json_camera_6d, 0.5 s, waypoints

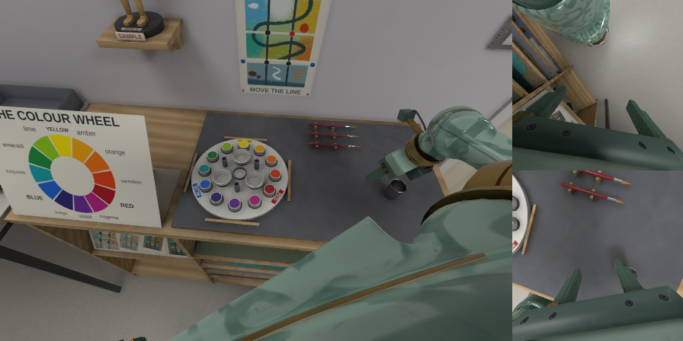R 319 5 595, -13 34 93, 90 -36 26, 59. L -327 459 559, -3 49 87, -77 54 -33, 110. Base. Head -30 55. Camera 1427, 0 -57 -82
{"right": {"position": [0.319, 0.005, 0.595], "rotation": [-0.418, -0.871, 0.257, 0.899, -0.355, 0.257], "gripper": 0.059}, "left": {"position": [-0.327, 0.459, 0.559], "rotation": [0.634, 0.684, -0.361, -0.772, 0.541, -0.333], "gripper": 0.110}, "base": [0.000, 0.000, 0.000], "head": [-0.525, 0.961]}

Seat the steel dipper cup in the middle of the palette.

{"right": {"position": [0.389, 0.025, 0.611], "rotation": [-0.324, -0.918, 0.229, 0.939, -0.283, 0.195], "gripper": 0.059}, "left": {"position": [-0.327, 0.459, 0.559], "rotation": [0.634, 0.683, -0.361, -0.772, 0.540, -0.334], "gripper": 0.110}, "base": [0.000, 0.000, 0.000], "head": [-0.523, 0.961]}
